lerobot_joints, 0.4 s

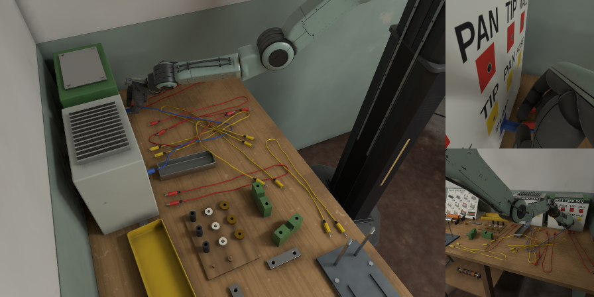R joints 4 39 46 -37 -52 100, 852 -136 48, 49 10 -86, 19 -98 0, 0, tips 16 41 128, 24 67 131, 8 54 76, -14 51 67. Torso joints 730. Base. Camera 647 813 827, -10 -66 -74, -99 15 -1
{"j1.pos": 3.8, "j2.pos": 38.5, "j3.pos": 45.6, "j4.pos": -37.1, "j5.pos": -52.3, "j6.pos": 100.3, "grip.pos": 0, "thumb_x.pos": 16.2, "thumb_y.pos": 41.3, "thumb_z.pos": 127.9, "index_x.pos": 24.4, "index_y.pos": 67.4, "index_z.pos": 131.3, "middle_x.pos": 8.2, "middle_y.pos": 54.3, "middle_z.pos": 75.9, "ring_x.pos": -13.9, "ring_y.pos": 51.4, "ring_z.pos": 67.0, "t1.pos": 729.6, "forward.pos": 0.0, "left.pos": 0.0, "turn_left.pos": 0.0}

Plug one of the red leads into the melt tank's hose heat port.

{"j1.pos": 3.7, "j2.pos": 26.2, "j3.pos": 68.5, "j4.pos": -33.7, "j5.pos": -61.4, "j6.pos": 94.1, "grip.pos": 10, "thumb_x.pos": 20.4, "thumb_y.pos": 33.8, "thumb_z.pos": 128.6, "index_x.pos": 23.3, "index_y.pos": 76.5, "index_z.pos": 130.5, "middle_x.pos": 8.2, "middle_y.pos": 53.3, "middle_z.pos": 82.9, "ring_x.pos": -12.8, "ring_y.pos": 48.1, "ring_z.pos": 75.6, "t1.pos": 729.7, "forward.pos": -0.2, "left.pos": 0.0, "turn_left.pos": 0.0}
